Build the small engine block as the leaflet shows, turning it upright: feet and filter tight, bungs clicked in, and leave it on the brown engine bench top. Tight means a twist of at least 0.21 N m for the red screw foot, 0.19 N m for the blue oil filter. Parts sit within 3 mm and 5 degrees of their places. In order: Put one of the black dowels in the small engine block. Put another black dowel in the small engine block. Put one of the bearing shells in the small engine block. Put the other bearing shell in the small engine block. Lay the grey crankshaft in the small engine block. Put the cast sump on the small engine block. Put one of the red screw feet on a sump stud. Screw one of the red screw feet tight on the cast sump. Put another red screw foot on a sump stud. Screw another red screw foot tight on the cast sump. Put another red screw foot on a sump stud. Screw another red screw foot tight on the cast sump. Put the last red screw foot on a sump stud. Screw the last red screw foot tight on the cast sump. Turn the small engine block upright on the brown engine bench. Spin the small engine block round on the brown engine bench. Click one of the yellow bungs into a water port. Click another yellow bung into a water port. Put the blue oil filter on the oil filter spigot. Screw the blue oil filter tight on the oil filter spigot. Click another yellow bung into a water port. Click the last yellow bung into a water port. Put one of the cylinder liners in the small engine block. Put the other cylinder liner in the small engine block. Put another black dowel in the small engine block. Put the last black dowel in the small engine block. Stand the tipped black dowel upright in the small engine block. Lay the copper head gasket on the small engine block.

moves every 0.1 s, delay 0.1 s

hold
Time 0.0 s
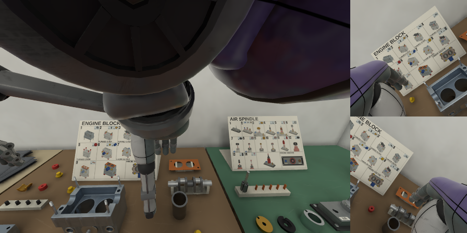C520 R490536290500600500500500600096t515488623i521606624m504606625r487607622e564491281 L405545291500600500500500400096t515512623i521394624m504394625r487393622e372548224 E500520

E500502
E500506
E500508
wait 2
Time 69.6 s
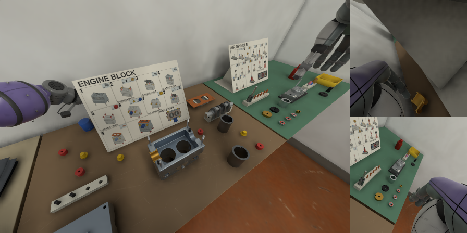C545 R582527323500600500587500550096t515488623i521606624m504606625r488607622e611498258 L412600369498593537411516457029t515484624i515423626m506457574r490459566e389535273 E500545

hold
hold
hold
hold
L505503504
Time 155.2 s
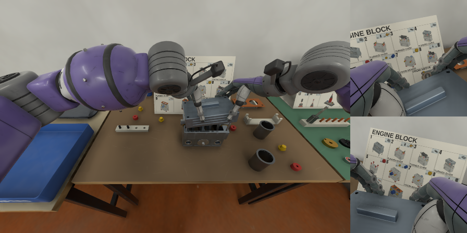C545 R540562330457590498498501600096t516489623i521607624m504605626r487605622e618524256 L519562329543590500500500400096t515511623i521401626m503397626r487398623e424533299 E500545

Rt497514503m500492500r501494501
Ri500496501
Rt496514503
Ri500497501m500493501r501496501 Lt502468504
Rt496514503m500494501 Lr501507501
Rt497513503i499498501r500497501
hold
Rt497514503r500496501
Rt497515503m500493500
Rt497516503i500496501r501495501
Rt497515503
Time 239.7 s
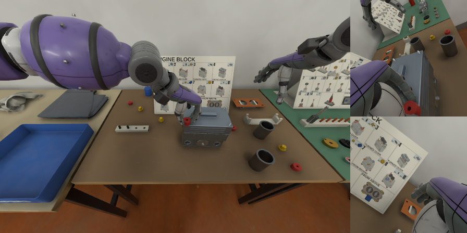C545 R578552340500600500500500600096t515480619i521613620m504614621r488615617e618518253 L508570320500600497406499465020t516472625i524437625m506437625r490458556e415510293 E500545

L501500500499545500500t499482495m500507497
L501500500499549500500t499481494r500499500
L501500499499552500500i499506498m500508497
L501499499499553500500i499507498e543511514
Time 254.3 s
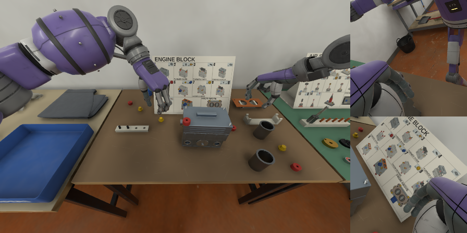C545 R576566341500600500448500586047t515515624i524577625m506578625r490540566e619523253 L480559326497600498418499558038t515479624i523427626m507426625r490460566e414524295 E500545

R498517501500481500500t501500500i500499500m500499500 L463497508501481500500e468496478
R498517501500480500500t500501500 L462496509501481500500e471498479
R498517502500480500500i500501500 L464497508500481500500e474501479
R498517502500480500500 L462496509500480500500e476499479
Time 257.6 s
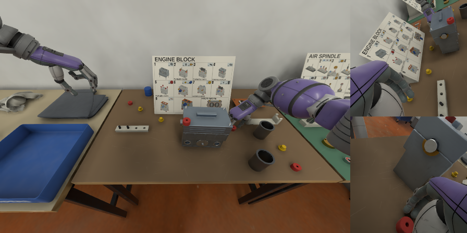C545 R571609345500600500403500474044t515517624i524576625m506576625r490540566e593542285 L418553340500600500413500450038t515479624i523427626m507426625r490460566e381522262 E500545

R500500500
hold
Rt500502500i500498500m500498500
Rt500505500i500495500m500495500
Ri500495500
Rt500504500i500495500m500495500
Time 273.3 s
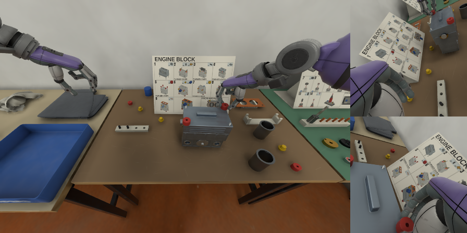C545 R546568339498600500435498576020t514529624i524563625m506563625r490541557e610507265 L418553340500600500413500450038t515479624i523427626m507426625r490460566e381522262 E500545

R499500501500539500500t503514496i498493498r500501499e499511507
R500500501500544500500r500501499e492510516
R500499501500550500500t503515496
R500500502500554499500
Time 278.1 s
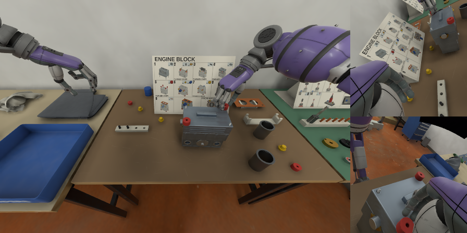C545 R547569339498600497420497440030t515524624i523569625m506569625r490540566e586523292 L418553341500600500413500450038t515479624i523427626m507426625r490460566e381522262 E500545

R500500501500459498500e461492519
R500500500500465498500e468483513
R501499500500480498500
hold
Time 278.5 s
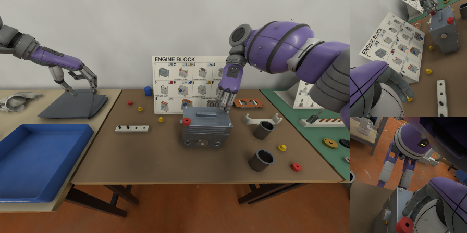C545 R546569339499600497461497408030t515524624i523569625m506569625r490540566e575520297 L418553340500600500413500450038t515479624i523427626m507426625r490460566e381522262 E500545

hold
hold
R500500501500503499500t500504500i500496500m500496500
R501500501500507499500t500505500i500495500m500495500
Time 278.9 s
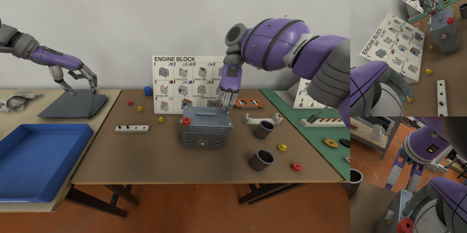C545 R547568339500600497466497406030t515524624i523569625m506569625r490540566e573519297 L418552340500600500413500450038t515479624i523427626m507426625r490460566e381522262 E500545

R501500500500517500500t500505500i500495500m500495500
R501500500501527500500t500502500i500499500m500499500e523496490
R501501500501539500500t501508498i499496499m500496498r500500499
R500500500500549500500t503518494i499491497m500491496r500500497
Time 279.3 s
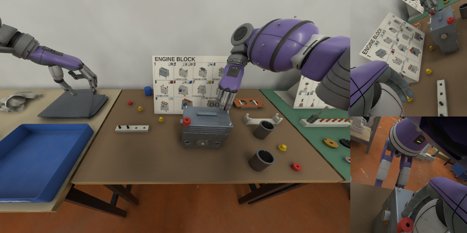C545 R547568339501600497445498416023t514528625i524565626m506566626r490540566e578519295 L418552340500600500413500450038t515479624i523427626m507426625r490460566e381522262 E500545

R500500500500554501500t504525491i498487496m500487495e550497467
R500499500501555501500t504523492r500500497
R500499499501555501500t503523492i498486496r500500497
R500500500500554501500e536491460
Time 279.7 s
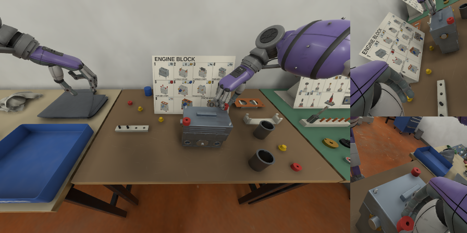C545 R547569339499600498403499476019t515531624i524565625m507565625r490540563e597517283 L418552340500600500413500450038t515479624i523427626m507426625r490460566e381522262 E500545

R500499500500552501500t503522492i498488496r500500497
R500500500501548501500t503520493m499491496r500500497
R499500501501544501500t503519494i498490497m499491497
R499499501501540501500t502518494m499492497r500501497
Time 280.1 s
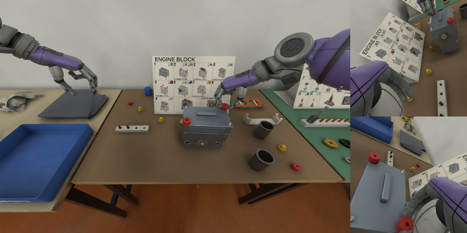C545 R547569339498600499412499548019t515530624i524564625m507564625r490540559e609513269 L418553340500600500413500450038t515479624i523427626m507426625r490460566e381522262 E500545

R499500501500537500500t502518494e505496491
R499500501500538500500t502517494i498491497m500494497e503507498
R500500501500541500500t502517495m500494498r500501499
R500500502501543500500
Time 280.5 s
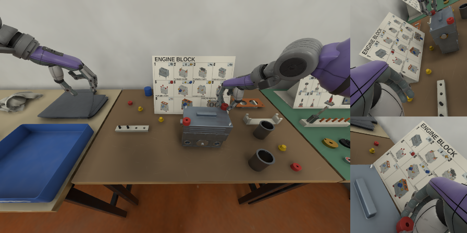C545 R546569339497600501459498591020t515529624i524564625m506564625r490541557e611512265 L418552340500600500413500450038t515479624i523427626m507426625r490460566e381522262 E500545

R500499502501548500500t502519494r500502499
R500500502500552500500m500493497
R500500503500554499500t502520494
R501499503500555499500e460490538
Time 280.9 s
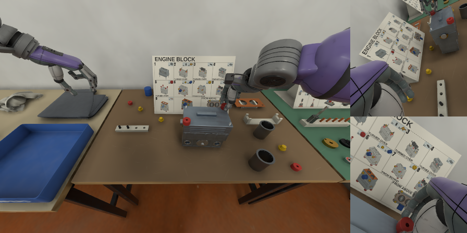C545 R546569339498600502518498598020t515529624i523564625m506563625r490543556e606509272 L418552340500600500413500450038t515479624i523427626m507426625r490460566e381522262 E500545

R501499503500555499500
R501499503500555499500e457495532
R501500502499556499500t504520494m500495498e454492528
R502500502499556498500i500494498e452484522
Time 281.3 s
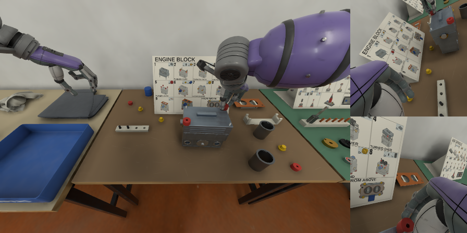C545 R546569340500600503583499556020t513528624i523563625m506563625r490544555e589507287 L418553340500600500413500450038t515479624i523427626m507426625r490460566e381522262 E500545

R502499501499555498500e453485518
R502499501500555499500e459493515
R502500501500555499500t506519495e465498511
R502499501500550499500e473503509
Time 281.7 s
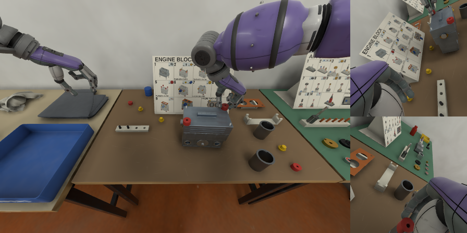C545 R547569340502600502598498479020t513528624i524563625m506564625r490544555e572502294 L418553340500600500413500450038t515479624i523427626m507426625r490460566e381522262 E500545

R502499501499531500500
R502499501499512500500
hold
Rt507518494
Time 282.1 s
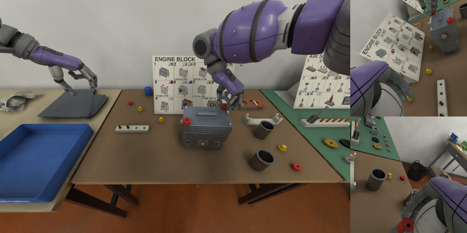C545 R547569340503600500578498437020t512529624i524563625m506565625r490544555e564503297 L418552340500600500413500450038t515479624i523427626m507426625r490460566e381522262 E500545

Rt508517495
R502499500499499500500t506512497i499496499m499495498
R502499500499497500500t501504500i500499500m500499500
R502499501500492500500t499500500i500501500m500501500
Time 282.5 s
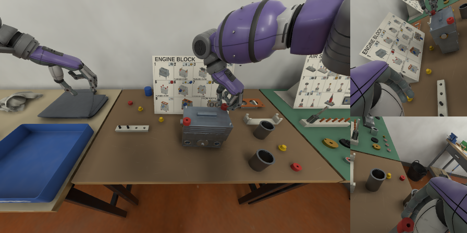C545 R547569340504600500578497438021t513528624i524563625m506565625r490544555e564503297 L418553340500600500413500450038t515479624i523427626m507426625r490460566e381522262 E500545

R502500501500482501500t499499500i500501500m501502500
R500500500499471501500t501499500i500502500m500502500e509488493
R500500499499460500500t501499500i500503500m500502500
R499500499499452500500t500498499m500502500
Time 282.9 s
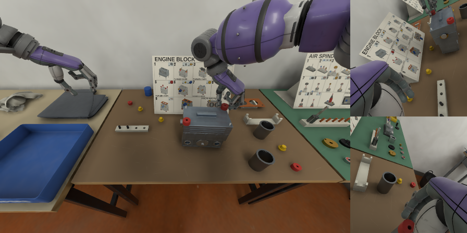C545 R547569340503600502594498466025t513526625i524565625m506567625r490544555e568498294 L418553340500600500413500450038t515479624i523427626m507426625r490460566e381522262 E500545

R499500499499448500500i500502500m500502500e527486483
R499500499499448500500e536496482
R500500499500448500500e547512481
R500501499500447501500t501500500r500499502e552519477
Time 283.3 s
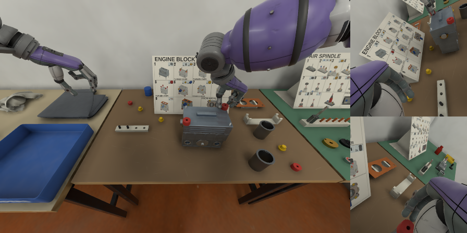C545 R547569340502600502591497541030t512524624i524567625m506569625r490544555e583498287 L418553340500600500413500450038t515479624i523427626m507426625r490460566e381522262 E500545

R500501499500447501500i500501500r500499505e549521473
R500500500500446501500r500499505
R501500500500447501500t501501500r500498504
R501500499500449501500r500498504
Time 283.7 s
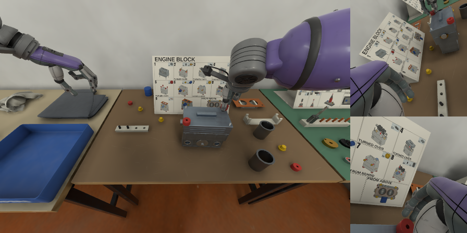C545 R546569340500600503544498590030t513523624i524568625m506569625r490542560e599504277 L418553340500600500413500450038t515479624i523427626m507426625r490460566e381522262 E500545

R501500499500451501500i500501501r500498504e526512471
R501500500500454501500t501501501r500499504
R501500501500457501500i500501500
R501500502500459501500
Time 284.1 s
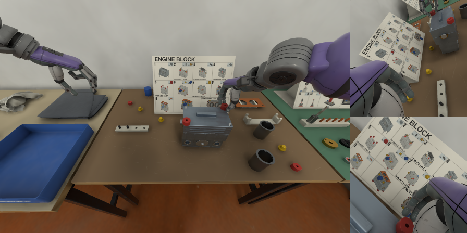C545 R546569339498600502467498594030t514524624i524569626m506569625r490540565e611510265 L418553340500600500413500450038t515479624i523427626m507426625r490460566e381522262 E500545

R501500502500460501500t501500500e503518502
R501500501499459501500e499526510
R501501500499458501500e495527516
R500501500499454501500
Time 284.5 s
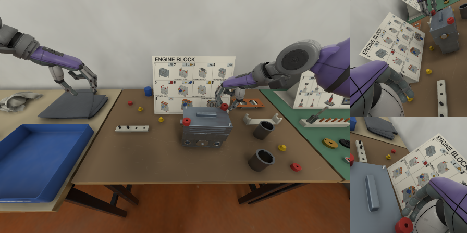C545 R547569339498600500424498565030t515525625i524569625m506569625r490540566e611517266 L418553340500600500413500450038t515479624i523427626m507426625r490460566e381522262 E500545

R500500501500449500500
R500500501500447500500
R500500500499446500500e462503539
R500500500499447500500
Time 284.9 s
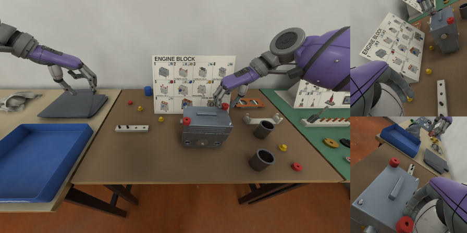C545 R547568339498600499400498498030t515525625i524569625m506569625r490540566e603523278 L418552340500600500413500450038t515479624i523427626m507426625r490460566e381522262 E500545

R500500500500446499500e452497537
R500501501500447499500e450493531
R500499501500447498500
R500499500500461498500e464491517
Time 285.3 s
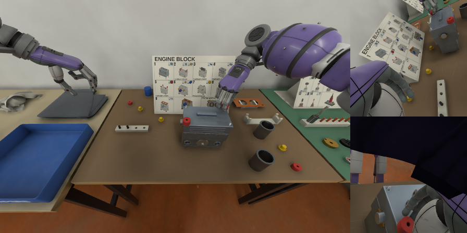C545 R547569339498600497431497428030t515525625i524569625m506569625r490540566e584522293 L418553340500600500413500450038t515479624i523427626m507426625r490460566e381522262 E500545

R500500500499480498500
hold
hold
R500500500500501499500t500501500m500499500
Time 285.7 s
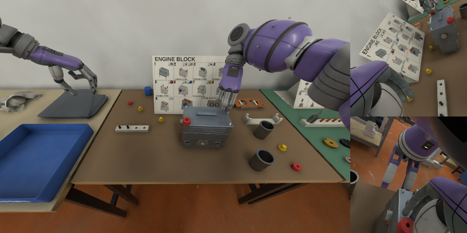C545 R547568339500600497460497408030t515525625i524569625m506569625r490540566e575520297 L418552340500600500413500450038t515479624i523427626m507426625r490460566e381522262 E500545

R499501500501503500500t500506500i500496500m500495500
R499501500501507500500
R500501499500517500500t500505500i500496500m500495500
R501500500500528500500t500501499i499500500m500499499
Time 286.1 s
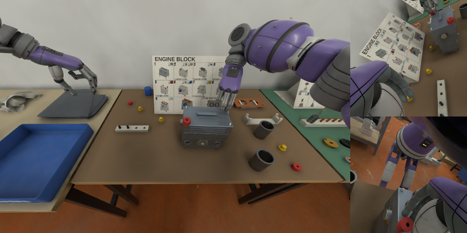C545 R547569339500600497453498412023t515528625i524566625m506566626r490540566e578521296 L418552340500600500413500450038t515479624i523427626m507426625r490460566e381522262 E500545

R501500500500539500500t501512497i499496499m500495498r500500499e535499481
R501501499500548500500t503521493i499491498m499490496r500500497
R500500499500553500500t504525491i499488496m499488495
R500500499500553501500r500500497e545497463
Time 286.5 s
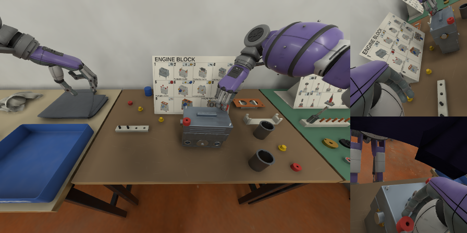C545 R547569339500600498416499446020t514530624i524565625m506565625r490540564e590521289 L418553340500600500413500450038t515479624i523427626m507426625r490460566e381522262 E500545

R500500499500554501500t505523492i498489497r500500497
R500500499500553501500t504521493i498490497m500490496
R499499500501551501500r500500497e526491466
R499500500501547501500t503520493m500491497r500501497e518485472
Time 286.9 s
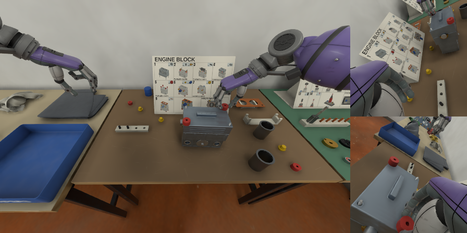C545 R547569339498600498404499530019t515531624i524565625m506564625r490540560e609518271 L418553340500600500413500450038t515479624i523427626m507426625r490460566e381522262 E500545

R499500500501543501500t503519494i499491497m500492497
R499500500500541501500t503518494r500501498
R499500500500540500500i499492498r500501498
R498500500500541500500t503517495m500493498e499497501
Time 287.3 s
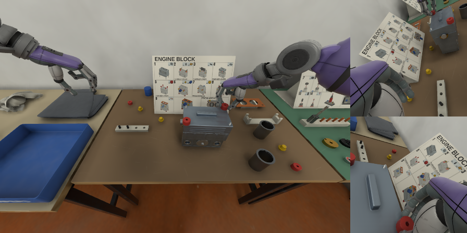C545 R547569339497600500434498575019t515530624i524564625m506564625r490541558e612513265 L418552340500600500413500450038t515479624i523427626m507426625r490460566e381522262 E500545

R498500501501542500500r500501499e496506509
R499500502501545500500r499502499
R499500502500549500500t504517495i499493498
R499500502500552499500t504516495i499494498m500494497
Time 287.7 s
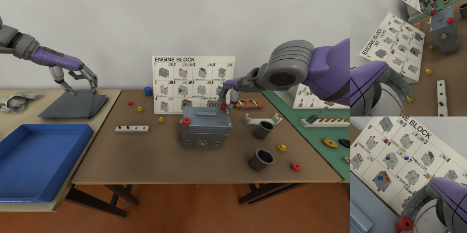C545 R546569339498600502491498600019t514530624i524564625m506563625r490542556e610514268 L418553341500600500413500450038t515479624i523427626m507426625r490460566e381522262 E500545

R499500503500554499500m500494498e464487537
R500500503500554499500t503515496i499495499m500495498e458483536
R500499502500555499500t504517495
R500500502500555498500e455493531
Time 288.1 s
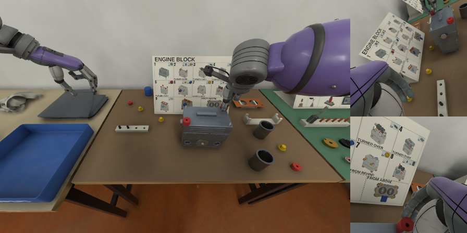C545 R546569339499600503569499572020t514528624i524563625m507563625r489544555e592508285 L418553340500600500413500450038t515479624i523427626m507426625r490460566e381522262 E500545

R500500502499554499500e453486525
R501500502499554499500e453481519
R501500502500553499500e456485515
R502500502500553499500t505516495m499495498e461493513
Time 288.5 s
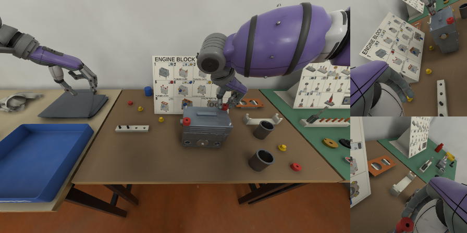C545 R546569339501600502599499511020t514529624i524563625m507563625r489544555e578503292 L418552340500600500413500450038t515479624i523427626m507426625r490460566e381522262 E500545

R502499502499554499500e469503511
R502499502499544499500t506516496
R502500501499524500500i499495498
R502500501500507500500t507517495
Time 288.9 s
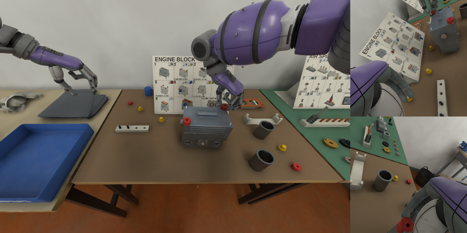C545 R547569339503600500579498439020t513529624i524564625m506564625r489544555e565504297 L418553340500600500413500450038t515479624i523427626m507426625r490460566e381522262 E500545

hold
Rt507518495i499494498m500494498
Rt507519494i499493498
R502499501499499500500t504513497i499495499m500495499
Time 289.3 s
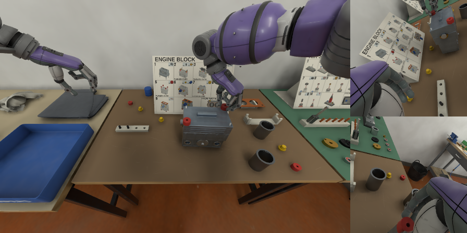C545 R547569340503600501578498437020t514529624i523564625m505564625r489544555e565504297 L418553340500600500413500450038t515479624i523427626m507426625r490460566e381522262 E500545

R502499501499497500500t501503500i500499500m500499500
R502500501499492500500t500499500i500501500m500501500
R502500501499482500500t500499500i500502500m500502500
R501500500499470500500t501499500i500503500m500502500e509488493
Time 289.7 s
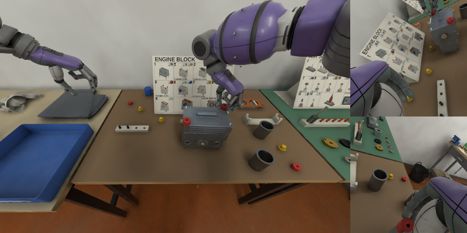C545 R547569340504600501583497444023t513527625i523565625m505565626r489544555e566503296 L418553340500600500413500450038t515479624i523427626m507426625r490460566e381522262 E500545

R500500500500459501500t501499500i500503500m500503500
R499500499500452500500t501498500e521483486
R499500499499449500500t500498499i501500500
R500500499499449500500i500499500e535498483
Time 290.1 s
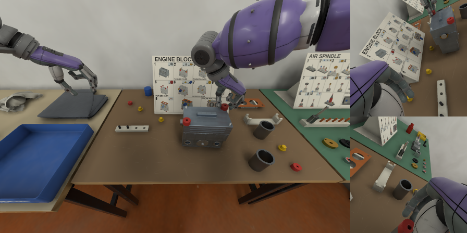C545 R547569340503600503600497503028t514525625i523568625m505568626r489544555e574496291 L418553340500600500413500450038t515479624i523427626m507426625r490460566e381522262 E500545

R500500499499448500500t499500499e545509480
R500500499500449501500i500501500r500498503
R500500500500449501500t501500500m501501499r501497506e547515473
R499499500500449501500r501497506e546523471
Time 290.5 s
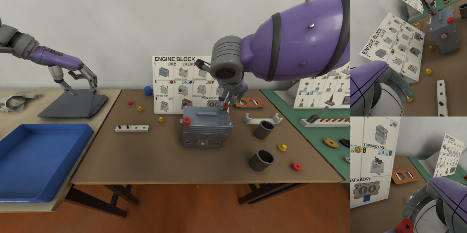C545 R546569339500600503570498572029t514524624i523567625m505568626r489542557e593500281 L418552340500600500413500450038t515479624i523427626m507426625r490460566e381522262 E500545

R500500500500448501500m501501500r500499505
R501501499500448501500i500501500r500500504
R501500499500450501500r500500504
R501501500500454501500e519509477
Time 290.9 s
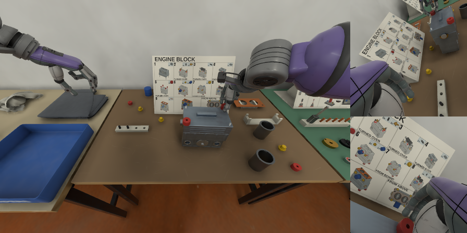C545 R546569339499600502501498600030t515524624i524569625m506569625r490541563e608510268 L418553340500600500413500450038t515479624i523427626m507426625r490460566e381522262 E500545

R501501501500457501500
R501500501500460501500
R502500501500462501500
R501500501499462501500e498507506
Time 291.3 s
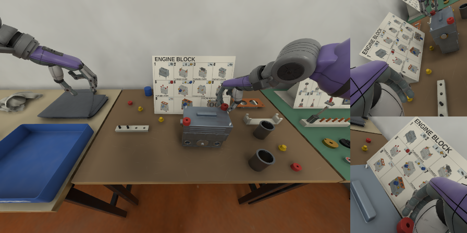C545 R546569339498600501448498585030t515524624i524569625m506569625r490540566e612512264 L418552340500600500413500450038t515479624i523427626m507426625r490460566e381522262 E500545

R501500501499462501500
R500500501500458501500
R500501500500453500500
R500500501500449500500e474508534
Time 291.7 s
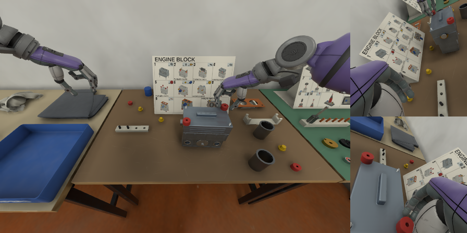C545 R547569339497600499406498534030t515524624i524569625m506569625r490540566e607518272 L418553340500600500413500450038t515479624i523427626m507426625r490460566e381522262 E500545

R500500501500448500500
R500500501500448500500
R500501500500448499500e455501538
R500500500500448499500
